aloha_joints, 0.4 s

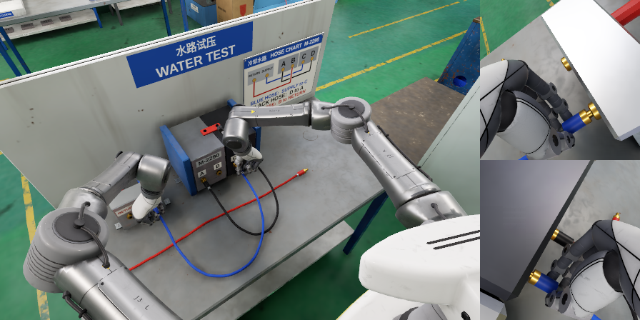R joints 89 39 -87 69 -95 92 -40, 688 -128 73, 5 30 -95, -2 -95 -30, 8, tips 16 35 135, 27 62 136, 6 57 134, -11 45 62. L joints 101 46 -116 74 -77 73 -47, 688 216 74, 5 -31 -95, 1 -95 31, 9, tips 16 -34 134, 26 -62 135, 6 -57 136, -11 -43 65. Torso joints 694. Base. Camera 126 238 876, 57 -36 -74, -54 -84 -1
[1.769, 0.808, -2.026, 1.285, -1.348, 1.275, -0.816, 0.09, 0.016, -0.034, 0.134, 0.026, -0.062, 0.135, 0.006, -0.057, 0.136, -0.011, -0.043, 0.065, 1.546, 0.674, -1.526, 1.199, -1.653, 1.602, -0.698, 0.08, 0.016, 0.035, 0.135, 0.027, 0.062, 0.136, 0.006, 0.057, 0.134, -0.011, 0.045, 0.062, 0.694, 0.000, 0.000, 0.000]

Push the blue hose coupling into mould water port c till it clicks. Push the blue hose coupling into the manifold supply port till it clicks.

[1.748, 0.776, -2.016, 1.195, -1.331, 1.290, -0.870, 0.00, 0.019, -0.064, 0.122, 0.023, -0.050, 0.130, 0.005, -0.040, 0.127, -0.011, -0.045, 0.061, 1.546, 0.641, -1.526, 1.107, -1.654, 1.598, -0.757, 0.00, 0.019, 0.065, 0.122, 0.022, 0.044, 0.129, 0.005, 0.045, 0.128, -0.011, 0.046, 0.060, 0.694, 0.000, 0.000, 0.000]
